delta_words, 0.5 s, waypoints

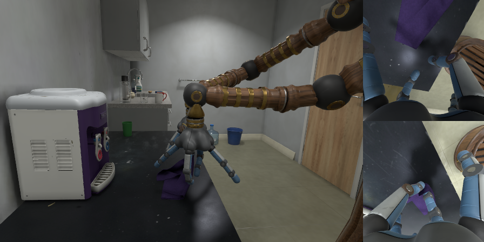R 51 355 920, -1 100 0, 30 0 -95, 0, tips 0 -9 181, 115 0 177, -1 8 183, -116 0 177. L 51 347 681, 1 100 0, 39 0 92, 40, tips 0 31 178, 146 0 158, 0 -30 178, -146 0 158. Camera 1197, 0 21 98, 100 -2 0

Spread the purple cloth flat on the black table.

R left 4 up 9 near 6 tipaway 0t500531479m501454467r499500500 L left 76 up 9 away 43 ccw 18 open 2t500501501i501500500m500499501r499500500
